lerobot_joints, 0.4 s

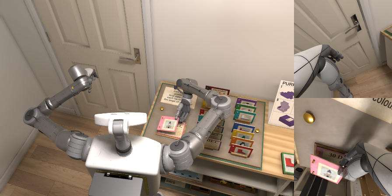R joints 71 48 -82 81 125 -97 73, 515 -194 87, -91 38 -14, 5 -24 -97, 0, tips 17 43 134, 26 56 136, 6 57 135, -11 58 131. L joints 39 68 -18 131 60 -94 55, 585 336 290, 0 0 -100, -100 0 0, 104, tips 9 10 133, 25 -112 135, 7 -113 135, -11 -113 131. Torso joints 715. Base. Camera -467 -243 1523, 61 14 -78, 15 -99 -6
{"right_j1.pos": 71.4, "right_j2.pos": 48.0, "right_j3.pos": -82.2, "right_j4.pos": 80.9, "right_j5.pos": 124.9, "right_j6.pos": -97.1, "right_j7.pos": 72.9, "right_grip.pos": 0, "right_thumb_x.pos": 17.4, "right_thumb_y.pos": 43.5, "right_thumb_z.pos": 133.8, "right_index_x.pos": 26.2, "right_index_y.pos": 56.3, "right_index_z.pos": 135.7, "right_middle_x.pos": 5.9, "right_middle_y.pos": 57.1, "right_middle_z.pos": 135.5, "right_ring_x.pos": -11.2, "right_ring_y.pos": 57.5, "right_ring_z.pos": 130.6, "left_j1.pos": 39.4, "left_j2.pos": 68.4, "left_j3.pos": -18.4, "left_j4.pos": 130.6, "left_j5.pos": 60.0, "left_j6.pos": -94.1, "left_j7.pos": 54.8, "left_grip.pos": 100, "left_thumb_x.pos": 8.8, "left_thumb_y.pos": 9.9, "left_thumb_z.pos": 133.1, "left_index_x.pos": 24.9, "left_index_y.pos": -112.5, "left_index_z.pos": 134.8, "left_middle_x.pos": 6.5, "left_middle_y.pos": -112.5, "left_middle_z.pos": 135.3, "left_ring_x.pos": -11.4, "left_ring_y.pos": -113.2, "left_ring_z.pos": 131.3, "t1.pos": 715.4, "forward.pos": 0.0, "left.pos": 0.0, "turn_left.pos": 0.0}

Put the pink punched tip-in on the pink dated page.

{"right_j1.pos": 71.3, "right_j2.pos": 45.5, "right_j3.pos": -84.2, "right_j4.pos": 79.2, "right_j5.pos": 122.4, "right_j6.pos": -97.5, "right_j7.pos": 75.6, "right_grip.pos": 0, "right_thumb_x.pos": 21.3, "right_thumb_y.pos": 63.9, "right_thumb_z.pos": 125.1, "right_index_x.pos": 23.2, "right_index_y.pos": 45.6, "right_index_z.pos": 131.4, "right_middle_x.pos": 5.6, "right_middle_y.pos": 49.1, "right_middle_z.pos": 131.5, "right_ring_x.pos": -11.2, "right_ring_y.pos": 58.0, "right_ring_z.pos": 130.6, "left_j1.pos": 39.4, "left_j2.pos": 68.4, "left_j3.pos": -18.4, "left_j4.pos": 130.7, "left_j5.pos": 60.0, "left_j6.pos": -94.1, "left_j7.pos": 54.8, "left_grip.pos": 100, "left_thumb_x.pos": 8.8, "left_thumb_y.pos": 9.9, "left_thumb_z.pos": 133.1, "left_index_x.pos": 24.9, "left_index_y.pos": -112.5, "left_index_z.pos": 134.8, "left_middle_x.pos": 6.5, "left_middle_y.pos": -112.5, "left_middle_z.pos": 135.3, "left_ring_x.pos": -11.4, "left_ring_y.pos": -113.2, "left_ring_z.pos": 131.3, "t1.pos": 715.4, "forward.pos": 0.0, "left.pos": -0.1, "turn_left.pos": 0.0}
